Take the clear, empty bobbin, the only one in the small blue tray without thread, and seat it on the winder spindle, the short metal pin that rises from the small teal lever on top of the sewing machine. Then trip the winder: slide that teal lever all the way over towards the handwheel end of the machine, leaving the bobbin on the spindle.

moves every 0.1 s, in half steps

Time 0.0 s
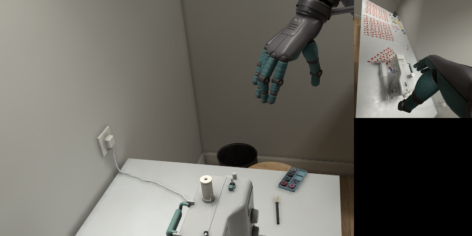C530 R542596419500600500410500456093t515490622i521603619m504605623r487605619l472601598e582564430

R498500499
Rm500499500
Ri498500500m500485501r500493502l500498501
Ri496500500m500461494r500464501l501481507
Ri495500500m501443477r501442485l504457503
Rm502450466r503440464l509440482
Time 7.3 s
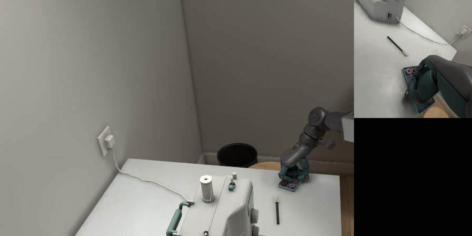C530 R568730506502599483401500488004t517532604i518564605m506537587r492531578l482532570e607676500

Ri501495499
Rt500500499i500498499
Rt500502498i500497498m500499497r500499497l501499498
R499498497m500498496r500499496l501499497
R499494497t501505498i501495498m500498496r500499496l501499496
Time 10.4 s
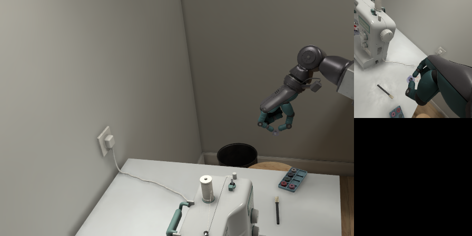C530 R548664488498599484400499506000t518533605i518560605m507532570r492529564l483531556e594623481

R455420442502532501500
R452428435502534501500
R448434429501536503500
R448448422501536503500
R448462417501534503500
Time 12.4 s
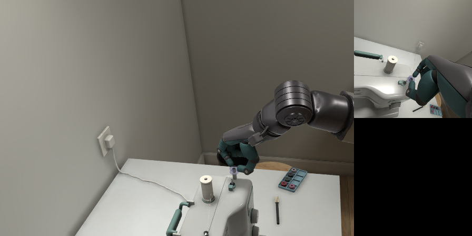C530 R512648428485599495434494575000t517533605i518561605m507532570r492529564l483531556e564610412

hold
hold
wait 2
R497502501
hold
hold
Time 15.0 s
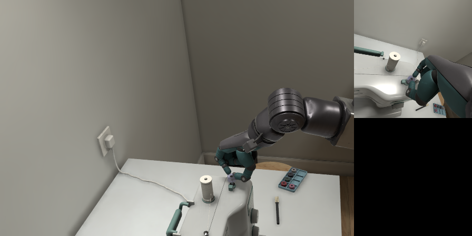C530 R510654428487599491434498575000t517533605i518561605m507532571r492529564l483531557e562614414

R498514499
R498514499
R500512500
hold
R498504499
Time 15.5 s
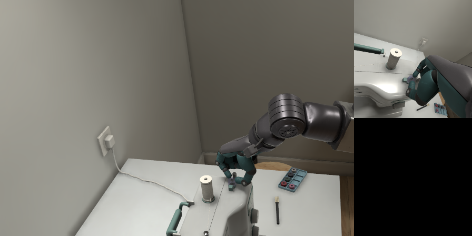C530 R511657429487599491434498575000t517534605i518561604m507532571r492529564l483531557e562617414

hold
Rt501505497i502493497m500500499
Rt500504497i501494497r500500499l500500501
Rt500501499i500498499m500501500l500500501
Rt500499500i499500500m500500501r499500500l501500500
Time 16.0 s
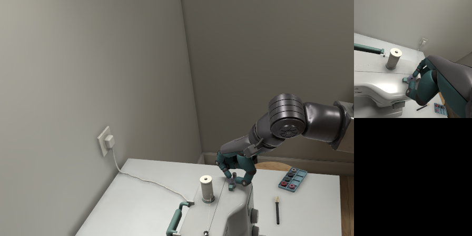C530 R511657428487599491434498575000t517534604i518561604m507532570r492529564l483531557e562617414

Ri500501500r499500500l501500500
R497502501t500498500r500500499
Rt500498500i500502500r500500499
Rt500497500i499504501
Rt500494500i499507501m500501503r500500503l500500504
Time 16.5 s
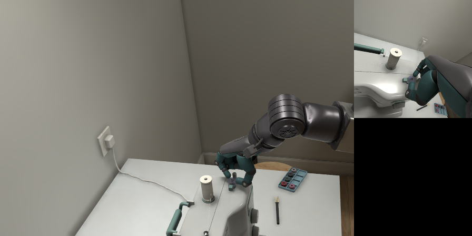C530 R510657429487599491434498575002t517531604i518563604m507532571r492529564l483531557e562617414

Rt500493500i499508501m500502506l500500505
Rm500501506r499501509l500501509
Rm499503509l500500505
Rm499502508r500501504l500500506
R498500499501500498500m500502507r500501503l500501506
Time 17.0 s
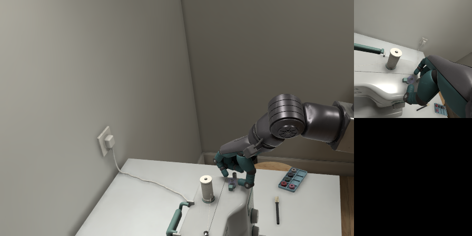C530 R510657429487599491434498575014t517524604i517571605m506535582r492530574l482531565e562617414

R494498494505500496500m500501505r500501503
R489496487508500491500m500501502r500501503l500501502
R483496481510500487500m500500501l500501502
R477496480510500487500
R469502485507498488500m500500501
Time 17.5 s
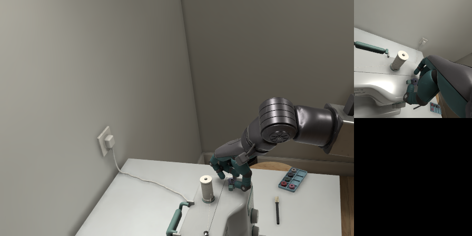C530 R508656426494600496434499575015t517524604i517571605m506536586r492531578l482532570e555615409

R470510492507498488500
R477516496
R488518500
R498512508
R502504513
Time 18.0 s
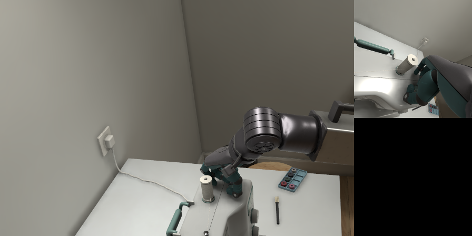C530 R503660425500600500433500575015t517524604i517571605m506536587r492531578l482532570e549617408

R504500514
R503500515
R504500516
R503500515
R501500510t499501499
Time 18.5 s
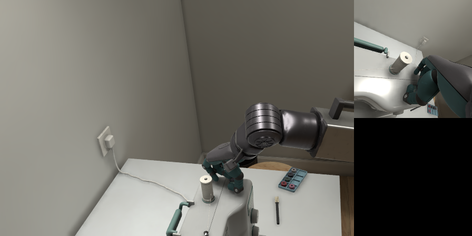C530 R505660429500600500433500575015t518524604i517571605m506536587r492531578l482532570e550617411

hold
hold
R497496494
R495488488t497502499
R496472491
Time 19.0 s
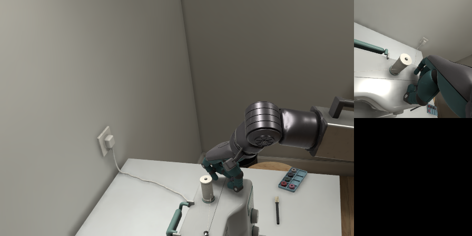C530 R504658428500600501434500575014t517524604i517571605m506536587r492531578l482532570e550616410

R498458496t499500500
R506444501t501499501
R514436503
R523432504
R526434503
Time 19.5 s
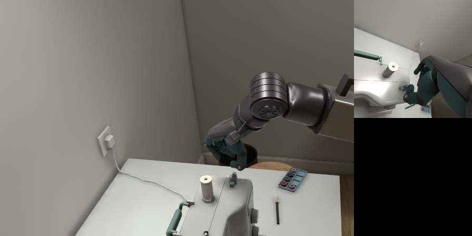C530 R508642429500600500433500575015t517524604i517571605m506536587r492531578l482532570e552604411

R525444505
R520456505
R515468502
R509478501
R503488499
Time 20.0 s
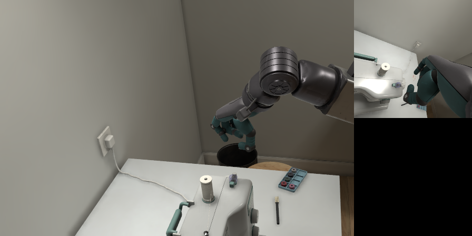C530 R513632430500600500433500575015t517524604i517571605m506536587r492531578l482532570e556594411

hold
hold
hold
hold
hold
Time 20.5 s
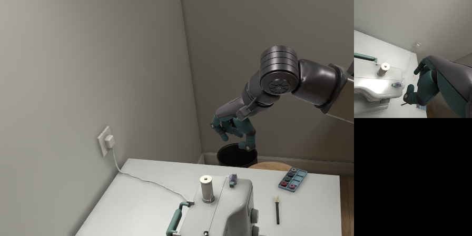C530 R513632430500600500433500575015t517524604i517571605m506536587r492531578l482532570e556594411

hold
hold
hold
hold
hold
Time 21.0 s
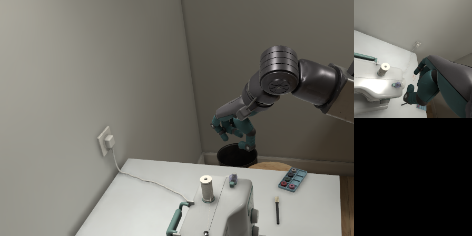C530 R513632430500600500433500575015t517524604i517571605m506536587r492531578l482532570e556594411

done
